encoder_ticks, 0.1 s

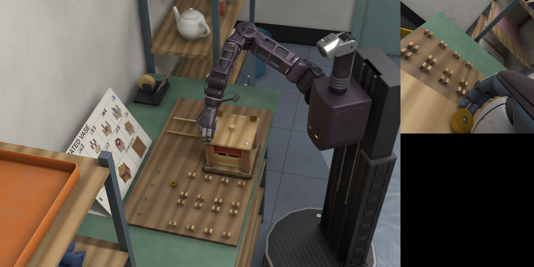R joints 123 49 -121 112 103 -42 8, 485 -104 189, 0 -2 -100, 64 77 -1, 32, tips 13 17 104, 20 62 106, 5 62 105, -8 34 55, -18 33 49. Torso joints 614. Base. Camera 828 1266 1468, -16 -73 -67, -97 25 -4
3453,2602,666,3323,3219,1573,2136,32,13,17,104,20,62,106,5,62,105,-8,34,55,-18,33,49,614,0,0,2048

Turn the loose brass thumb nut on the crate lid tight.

3331,2602,800,3197,3446,1445,1672,32,13,16,104,20,62,106,5,62,105,-8,33,55,-18,33,49,614,0,0,2048
